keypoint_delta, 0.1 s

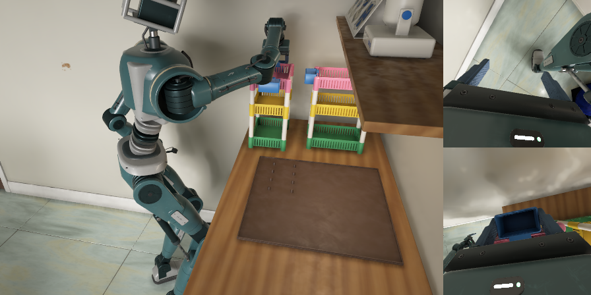R 237 445 1540, 12 87 48, 97 -1 -24, 80. L -314 1057 1544, 20 98 1, 18 -3 -98, 110. Base. Camera 1554, -1 50 87, 100 2 0

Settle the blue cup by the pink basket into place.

R500501500505499499496500501 L500500500 B500500500
